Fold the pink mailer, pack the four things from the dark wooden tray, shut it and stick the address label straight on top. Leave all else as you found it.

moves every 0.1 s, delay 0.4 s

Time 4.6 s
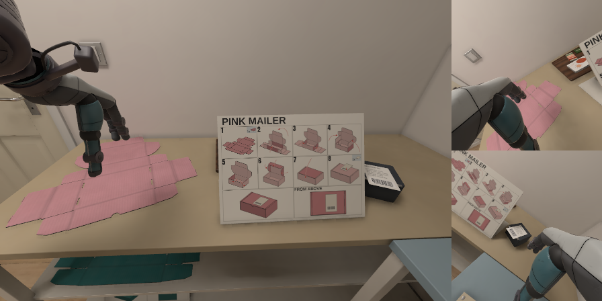C532 R649563305500600500486500599119t521486652i530630654m506630655e671579193 L438551333500600500513500401119t522514652i530370654m506370654e348540255

hold
R500498500 L500498500
R500494500e499500504 L500494500e503504504
R500489500e499498507 L500487499e505504506
R500483500e499493507 L500482500e505499505
R500479499500500500500e500488507 L500479499e506493505
R500473500e501485509 L501474500e507491506
R500473500e501483509 L500473500e507489506
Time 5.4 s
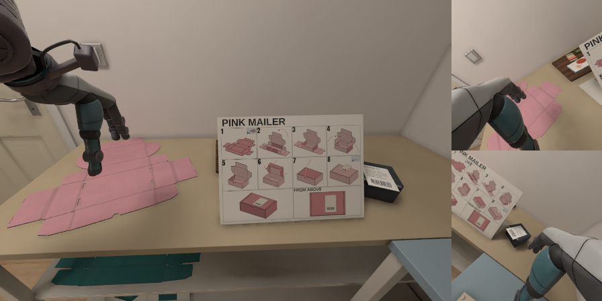C532 R649563306500600500486500599119t521486652i530630654m506630655e671581194 L438551334500600500513500401119t522514652i530370654m506370654e348543256

R500475500500500500500e501482507 L500474501501500500500e506486504
R500479500e500484504 L500479500e504487502
R500480500e500484504 L500481499e504487502
R500480500e500484504 L500480500e504485502
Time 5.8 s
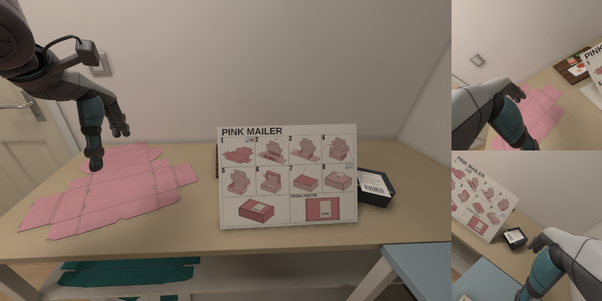C532 R649561308500600500486500599119t521486652i530630654m506630655e670584202 L438549336500600500513500401119t522514652i530370654m506370654e351549262

R500481500e500485504 L500481500e504486502
R500482501e500485503 L500481500e504486502
R499481501e500485503 L500482500e504486501
R500479500e499484504 L500480500e504484501
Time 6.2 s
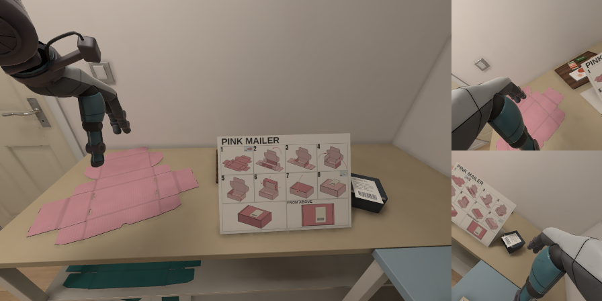C532 R649561310500600501486499599119t521486652i530630654m506630655e670585206 L438549338500600501513501401119t522514652i530370654m506370654e352552264

R500477500e500482504 L500476500e504483502
R500479500e500483503 L500478500e504483501
R500480500e499484503 L500480500e504484501
R500479500e499483503 L500480500e504484500
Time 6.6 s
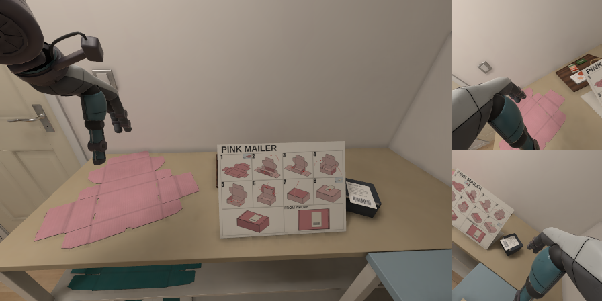C532 R648561312500600501486499599119t521486652i530630654m506630655e670587209 L437549340500600501513501401119t522514652i530370654m506370654e353554267

R500477500e499482503 L500478500e505483501
R500479500e499482503 L500479500e505483500
R500480500e498483503 L500479500e505484500
R500482500e498485502 L500482500e505485498
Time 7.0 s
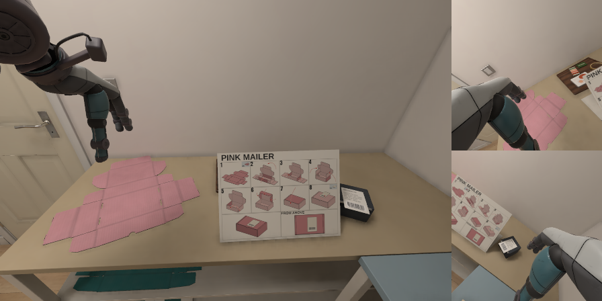C532 R648561315500600501486499599119t521486652i530630654m506630655e669589213 L437549342500600501513501401119t522514652i530370654m506370654e355557270

R500487500e497487501 L500488501e504488496
R499494501e497494502 L500496501499500500500e505497499
Re498499503 L500501501e505504502
hold
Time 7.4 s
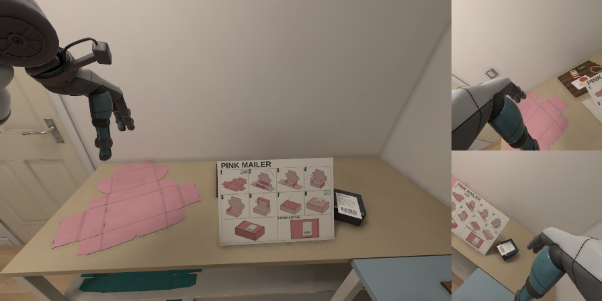C532 R648563318500600500486500599119t521486652i530630654m506630655e668593218 L437551345500600501513501401119t522514652i530370654m506370654e356561273

R500499500500500500500
hold
hold
hold
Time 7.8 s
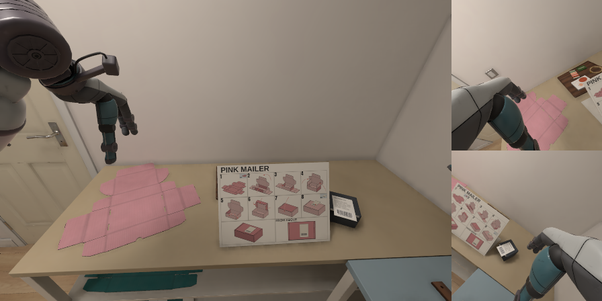C532 R647566320500600500486500599119t521486652i530630654m506630655e667595220 L436555348500600500513500401119t522514652i530370654m506370654e357565274

B500502500
B501504500
B501507500
B501510500
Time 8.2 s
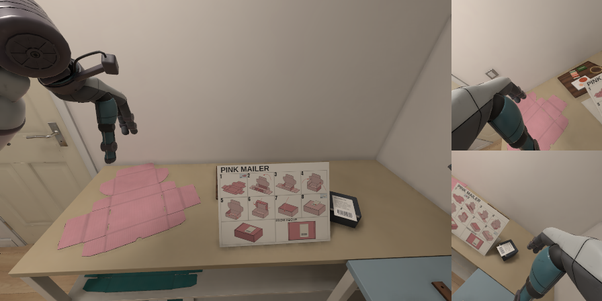C532 R647566320500600500486500599119t521486652i530630654m506630655e667595221 L436554348500600500513500401119t522514652i530370654m506370654e357565274

B501513500
B502515500
R500499500 B502517500
B503520499
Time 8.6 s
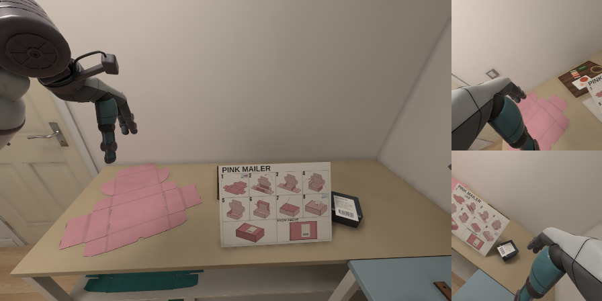C532 R647566320500600500486500599119t521486652i530630654m506630655e667595220 L436554348500600500513500401119t522514652i530370654m506370654e357565274

B503523499
B503525500
B503527500
B504529500
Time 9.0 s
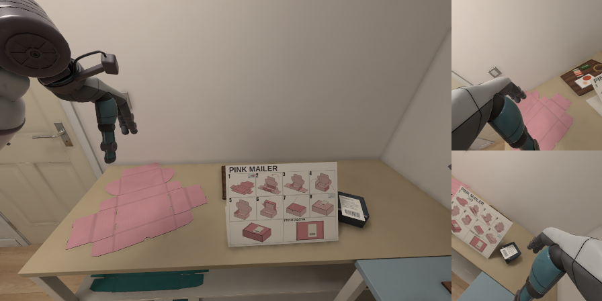C532 R647566320500600500486500599119t521486652i530630654m506630655e668595221 L436554348500600500513500401119t522514652i530370654m506370654e358565274

B504530499
B504532500
B504534500
B505536500
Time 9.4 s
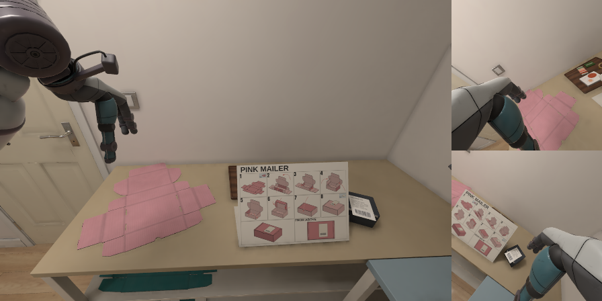C532 R647566320500600500486500599119t521486652i530630654m506630655e667595221 L436554348500600500513500401119t522514652i530370654m506370654e357565274

B505537499
B505538499
B505539499
B505539500
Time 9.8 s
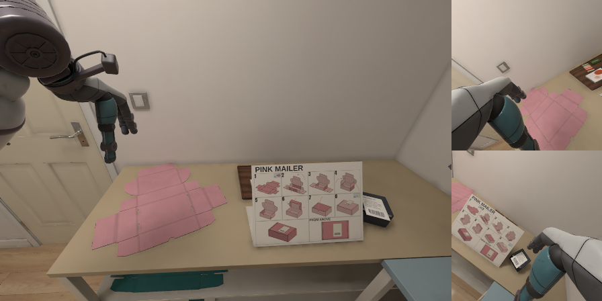C532 R647566320500600500486500599119t521486652i530630654m506630655e669595221 L436554348500600500513500401119t522514652i530370654m506370654e359565274

B505540500
B505541500
L500500500 B505541499
B505541499
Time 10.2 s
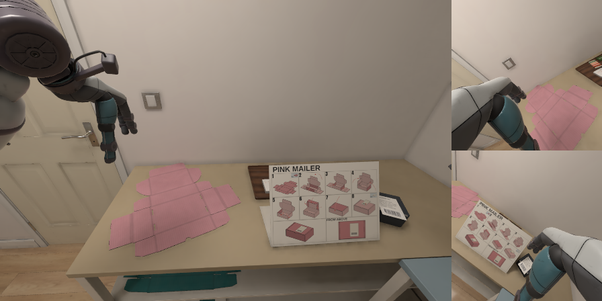C532 R647566320500600500486500599119t521486652i530630654m506630655e669595221 L436554348500600500513500401119t522514652i530370654m506370654e359565274

B505541499
B505541500
B505540500
B505539500
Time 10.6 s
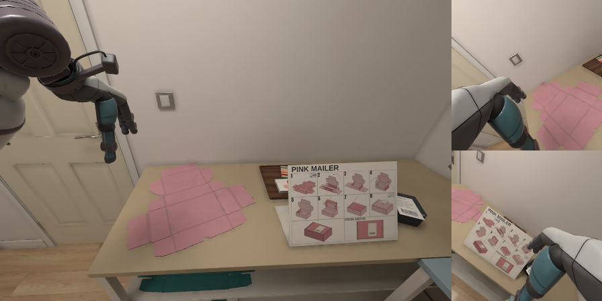C532 R647566320500600500486500599119t521486652i530630654m506630655e667595221 L436554348500600500513500401119t522514652i530370654m506370654e357565274

B505538499
B505537499
B505536499
B504535500
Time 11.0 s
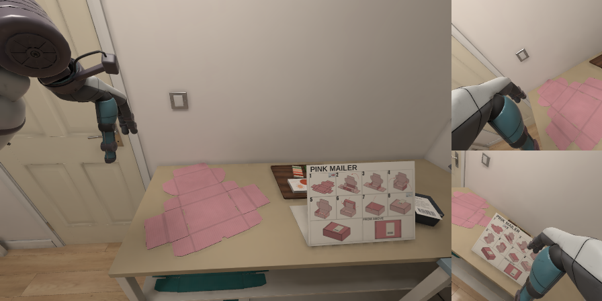C532 R647566320500600500486500599119t521486652i530630654m506630655e669595221 L436554348500600500513500401119t522514652i530370654m506370654e360565274

B504534500
B504532500
B504530499
B504528499
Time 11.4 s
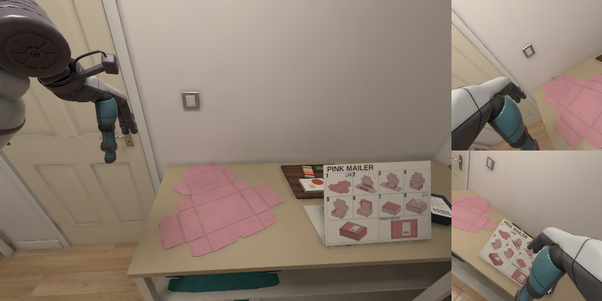C532 R647566320500600500486500599119t521486652i530630654m506630655e667595221 L436554348500600500513500401119t522514652i530370654m506370654e357565274

B503526500
B503523500
B503521500
B502519500
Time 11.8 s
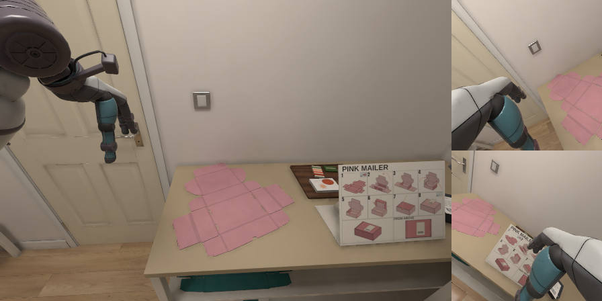C532 R647566320500600500486500599119t521486652i530630654m506630655e669595221 L436554348500600500513500401119t522514652i530370654m506370654e359565274

B502517500
B502514500
B501511500
B501508500
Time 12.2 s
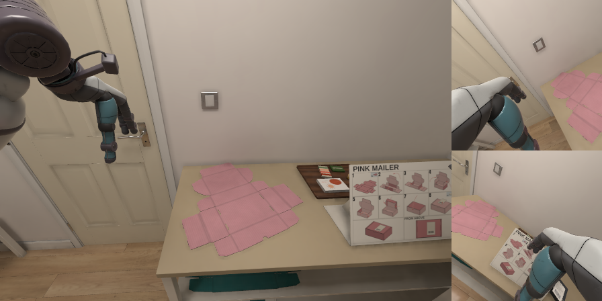C532 R647566320500600500486500599119t521486652i530630654m506630655e668595221 L436554348500600500513500401119t522514652i530370654m506370654e359565274

B501506499
hold
hold
hold
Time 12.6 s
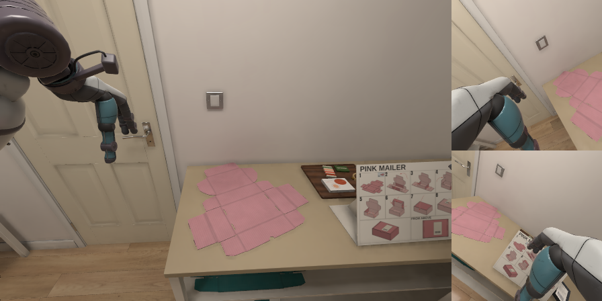C532 R647566320501600500486500599119t521486652i530630654m506630655e667595221 L436554348500600500513500401119t522514652i530370654m506370654e358565274

hold
hold
hold
hold
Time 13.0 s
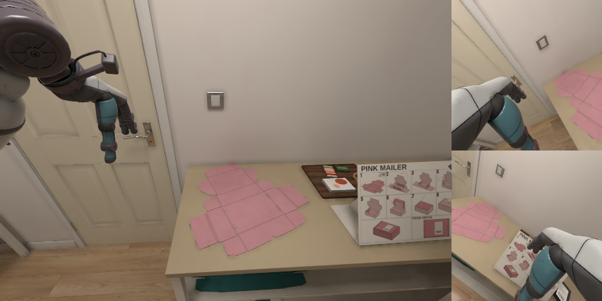C532 R647566320500600500486500599119t521486652i530630654m506630655e667595221 L436554348500600500513500401119t522514652i530370654m506370654e357565274

Ri499500500m500492500
Ri496500500m500468494
Ri493500499m501438471
Ri493500499m502437445
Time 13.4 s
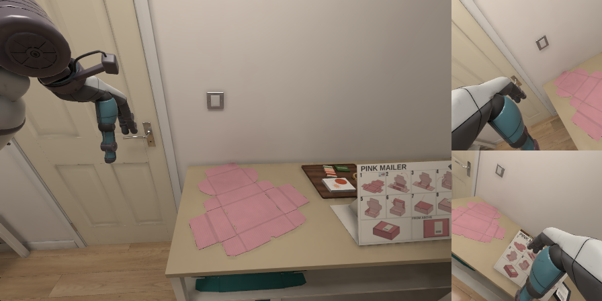C532 R647566320500600500486500599119t521486652i530630654m506630655e667595221 L436554348500600500513500401119t522514652i530370654m506370654e357565274

hold
hold
Rm501497491
Rm501499493
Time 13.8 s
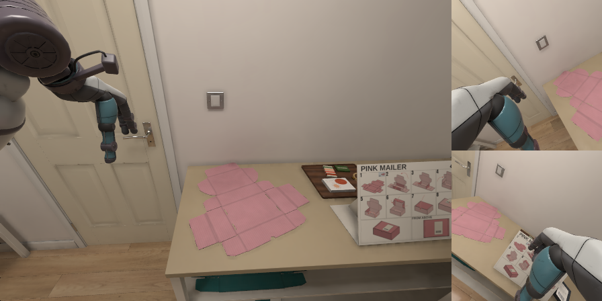C532 R647566320500600500486500599097t521486652i525629653m506579637e667595221 L436554348500600500513500401119t522514652i530370654m506370654e357565274

Lt499504498i501492497m500491499
Lt498515494i502493497m500483496
Lt498522489i503493497m501483495
Lt498519491i503493497m501483494
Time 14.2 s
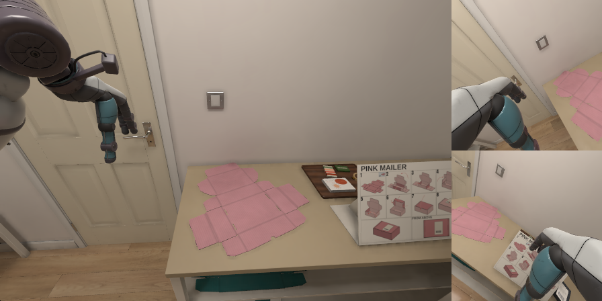C532 R647566320500600500486500599086t521486652i522629653m508555596e667595221 L436554348500600500513500401119t522514652i530370654m506370654e357565274

Lt499511494i502490496m500483493
Li501492496m500484492
Li501493496m500484491
Li501493496m500488493
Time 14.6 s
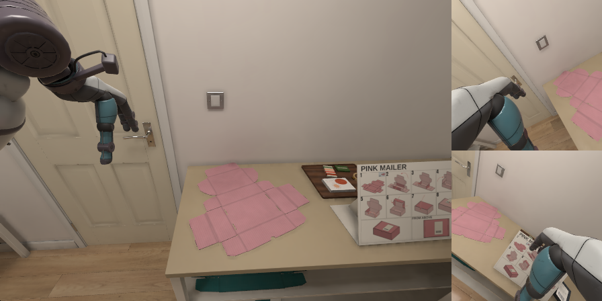C532 R647566320500600500486500599086t521486652i522629653m509554593e667595221 L436554348500600500513500401119t519534643i533361650m506350650e357565274

Li501493496m500492495
Li500493496m500494497
Li500494496m500495498
Li500494496m500496498
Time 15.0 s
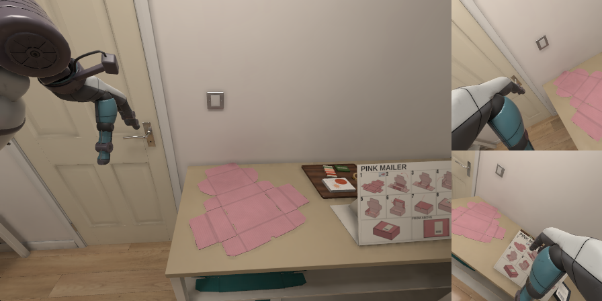C532 R647566320500600500486500599086t521486652i522629653m509554593e667595221 L436554348500600500513500401119t519534643i534354647m506332640e357565274

Li501494496m500495497
Li501494495m500495496
R499500501 Li501494495m500495496
R497502504500498500500 Li501494495m500495497
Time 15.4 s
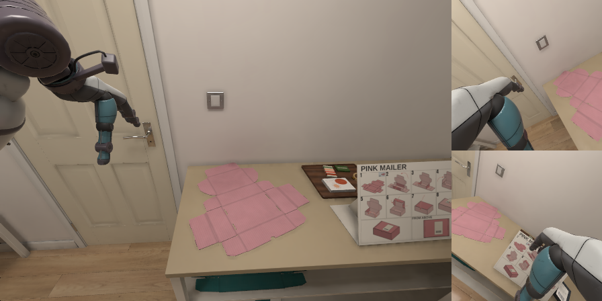C532 R647566320500600500486500599086t521486652i522629653m509554593e667595221 L436554348500600500513500401119t519534643i534346641m506323636e357565274

R494504508501496501500 Lm500497498
R491506514501494501500 Li500494495m500498498
R487509519501492501500e500499509 Li500494495
R483511524502490502500e499500511 Li500494495
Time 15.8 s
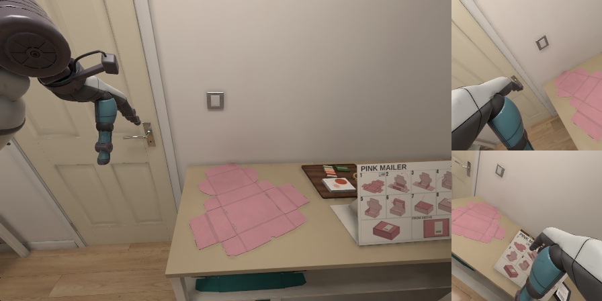C532 R647566320500600500486500599086t521486652i522629653m509554593e667595221 L436554348500600500513500401119t519534643i535342639m506317632e357565274

R479514527502488503500e499500512 Li501494495
R475516530503487503500e500499513 Li501494495
R472519532503487503500e499501515 Li501495494
R470521533504486504500 Li501495494
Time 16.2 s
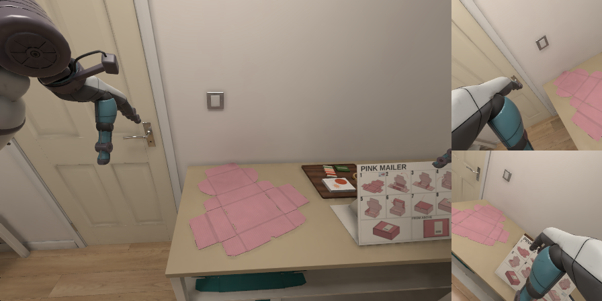C532 R642569327499600501476499597086t521486652i522629653m509554593e667594223 L436554348500600500513500401119t519534643i535337635m506314629e357565274

R468521534505486505500 Li500494494
R467525534505486505500
R467526533505487505500 Li500495494
R467528531505488506500
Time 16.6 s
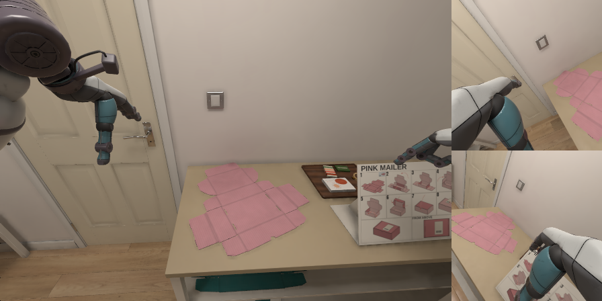C532 R631576340495600503458495591086t521486652i522629653m509554593e667593229 L436554348500600500513500401119t519534643i536332630m506314629e357565274

R468529529505489506500e498500514 Li501498498
R471530528505490505500e498499513 Li501496495
R474529526505492505500e498498512 Li501496496
R476529523505494505500e498499510 Li500498498
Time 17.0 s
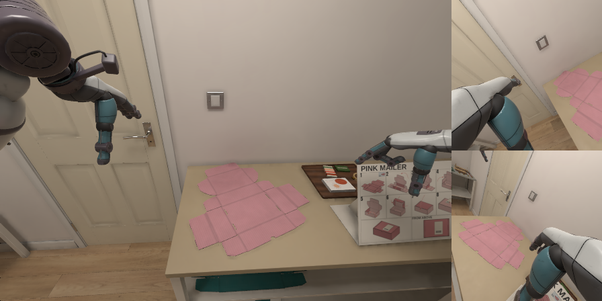C532 R616588355486599507440486579086t521486652i522629653m509554593e668590237 L436554348500600500513500401119t519534643i536328626m506314629e357565274

R480530520505495504500e499498509
R483529518505496503500e499498508 Li500501501
R487527515504497503500e499497507 Li500501501
R490524513503498503500e500497505 Li500501501
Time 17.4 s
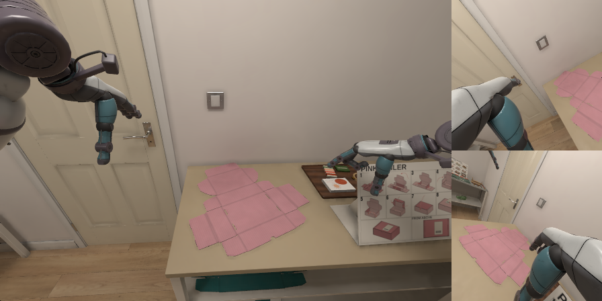C532 R605599365480597510432479570086t521486652i522629653m509554593e667588242 L436554348500600500513500401119t519534643i537326624m506314629e357565274

R492521511503499502500e500497504 Li500502501
R494519508503500501500e500498503
R497514506e501496502 Li500501501
R498511504e500498502
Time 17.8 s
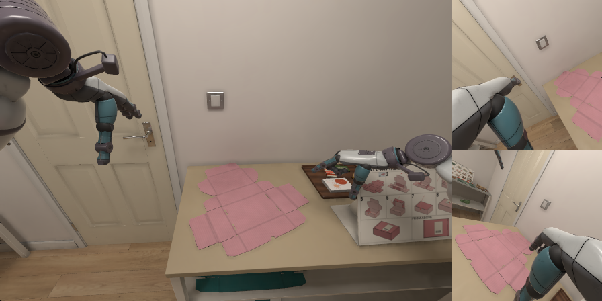C532 R598611373475596513429473565086t521486652i522629653m509554593e667586245 L436554348500600500513500401119t519534643i537326624m506314629e357565274

R499505503501500500500e500499501
hold
hold
hold
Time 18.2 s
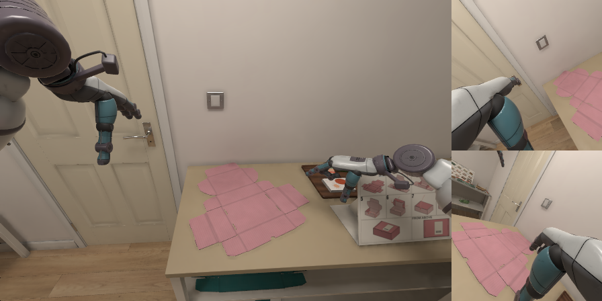C532 R596618376474595516429470564086t521486652i522629653m509554593e667585247 L436554348500600500513500401119t519534642i537328625m506314629e357565274

hold
hold
R500501499t500503501i500490502 L518509511499499501500e505488510
R500503498t500507501i500486502 L536518522e511475519
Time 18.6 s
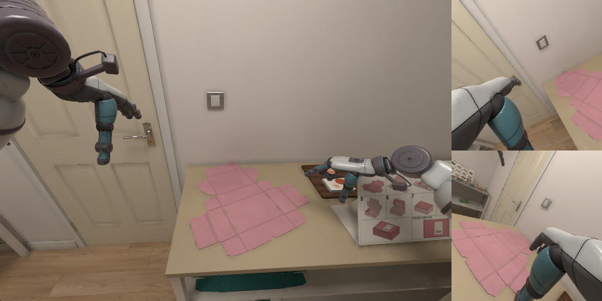C532 R596619376474595516429469564086t521486652i522629653m509554593e667585248 L436554348500600500513500401119t519534642i537328626m506314629e357565274

R502505499t500510501i500485501 L545523527499498502500e516471525
R502505499t500510500i500488500 L544523528499498501500e522483528
R501503499t500510500i500490500 L544523527499498501500e528489531
R500502498t500510500i500490496 L543522526500498501500e531489531
R500503498t500511500i500494498 L542523526500498501500e533495530
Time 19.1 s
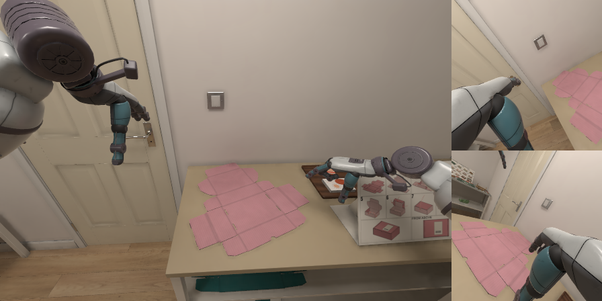C532 R596619376474595516429470564078t522489653i522620654m509554593e668585248 L444558352499600499514499401119t519534642i537328626m506314629e360560279

R500504498t500510499i500495493 L543525526500498501500e536504530
R501503499t500510494i500497495 L543527526500498501500e538509529
R501503499t501506498i500496498 L541530525500499501500e538511526
R501503498t500511501i501489497m500500497 L539533523499499501500e536513522
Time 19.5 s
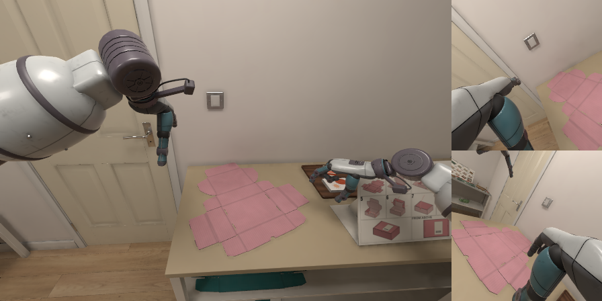C532 R596621375474595516429470564057t522502653i522605654m509554593e667585246 L461567364497600497517497402119t519535642i537328626m506314629e371553291

R500503498t500498502i500500499m499500500 L537535522500498501500e536514520
R500503498t500500495m500500501 L535538521500498501500e534516517
R500504498t500502500i500500499m500499500 L533541520500499501500e533518514
R501503498t500498499i500502500m500500501 L532542519500499501500e532518512
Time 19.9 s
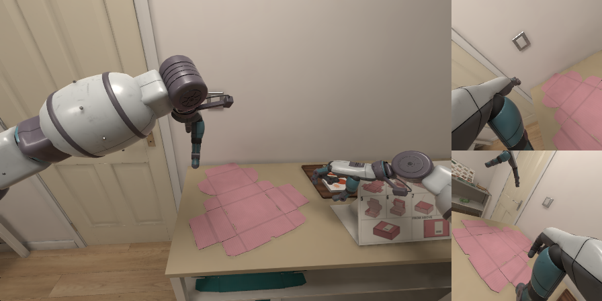C532 R596622375474595516429470564041t522515649i522599648m509554593e667585245 L479578374495600495520496402119t519535642i537328626m506314629e386555303

R501504498t500499496 L531542519e532518511
R500504498t498498495 L531544518500499501500e532521509
R500503498t500500496 L530543518e534519509
R501503498 L530544518500499501500e534518507
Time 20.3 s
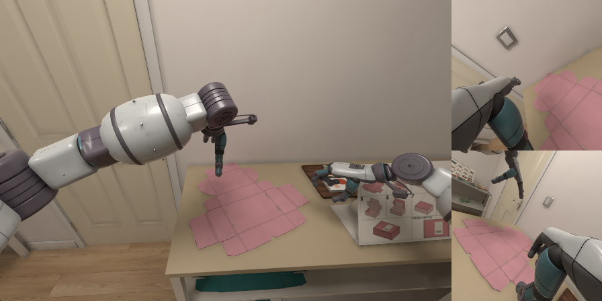C532 R597623374474595516429469564038t522517649i522597646m508554593e668585245 L493594384493599492523494403119t519535642i537328626m506314629e401562311

R501503499 L529544518500498501500e536518506
R501503499 L529544518e536519504
R501504498 L527547518501499500500e535520502
R500504498 L524547518e534520501
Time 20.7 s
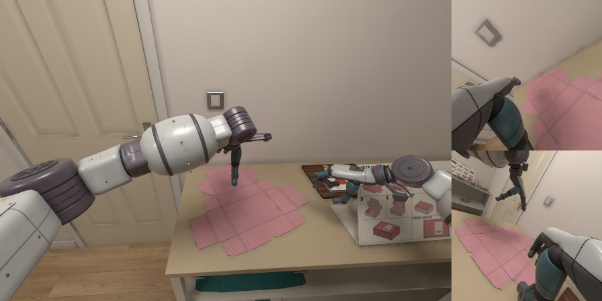C532 R597625373474595516429470564040t521517646i522599646m508554593e668585244 L506612392491599491524493403119t519535642i537328626m506314629e416569316

R500503498 L521548517501500500500e533520500
R500503498 L518550517e532520498
R501503499 L516549516e530520496
R501504499500499501500 L512540514e525517496
